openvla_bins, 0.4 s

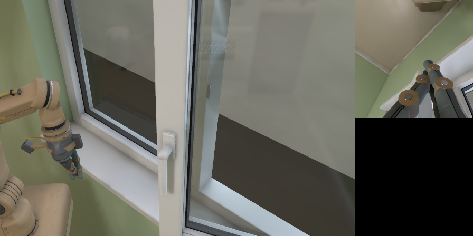R -247 141 860, 11 84 54, -7 -53 84, 0, tips 0 19 120, 10 20 132, -10 20 132. Camera 1997, 1 -77 -63

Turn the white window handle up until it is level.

160 143 117 98 165 98 0 128 129 126 128 128 128 128 128 128
